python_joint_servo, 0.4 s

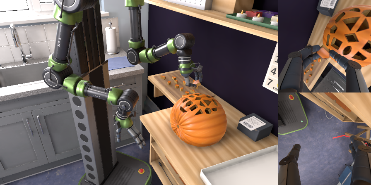R joints -7 -31 117 5 -107 16, 258 -204 67, 30 -6 -95, 94 -14 31, 126, tips 0 -75 146, 12 74 147, -12 74 147. L joints -17 -4 126 9 -108 86, 462 160 260, 41 41 -81, -22 -82 -53, 23, tips 0 20 145, 12 -20 146, -12 -19 146. Torso joints 815. Base. Camera 626 -830 778, -39 76 -52, 90 45 -1
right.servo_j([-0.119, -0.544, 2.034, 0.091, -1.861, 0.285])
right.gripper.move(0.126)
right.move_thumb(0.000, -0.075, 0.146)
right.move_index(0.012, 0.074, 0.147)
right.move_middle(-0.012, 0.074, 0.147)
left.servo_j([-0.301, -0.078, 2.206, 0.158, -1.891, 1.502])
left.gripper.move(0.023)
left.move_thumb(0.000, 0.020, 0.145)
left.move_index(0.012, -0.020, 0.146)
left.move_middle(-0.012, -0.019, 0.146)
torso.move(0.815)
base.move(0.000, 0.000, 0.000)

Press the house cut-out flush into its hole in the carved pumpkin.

left.servo_j([-0.575, 0.009, 2.095, 0.113, -1.724, 2.091])
left.gripper.move(0.008)
left.move_thumb(0.000, 0.011, 0.142)
left.move_index(0.012, -0.013, 0.145)
left.move_middle(-0.012, -0.013, 0.144)
